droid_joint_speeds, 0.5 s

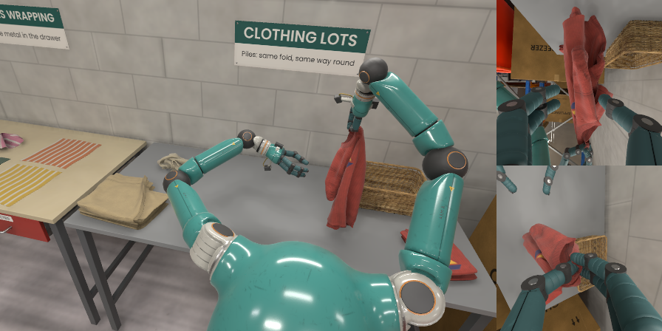R joints 156 46 -72 63 -85 106 -131, 576 -63 446, 47 3 -88, 88 5 47, 0, tips 0 -7 144, 12 -4 143, -12 5 147. L joints 91 73 -37 98 -41 57 43, 537 75 275, 5 -95 -32, 100 5 -1, 54, tips 0 36 146, 12 -35 147, -12 -35 147. Torso joints 356. Base. Camera -399 9 828, 82 24 -52, 31 -95 4

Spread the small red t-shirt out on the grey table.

[0.03, 0.13, 0.04, 0.30, 0.01, -0.02, 0.19, 1.00, 0.000, 0.000, 0.000, 0.000, 0.000, 0.000, 0.000, 0.000, 0.000, 0.26, -0.35, -0.04, -0.50, 0.11, 0.56, -0.25, 0.64, 0.000, -0.002, 0.000, 0.000, 0.004, -0.002, 0.000, 0.004, 0.000, 0.000, 0.000, 0.000, 0.000]
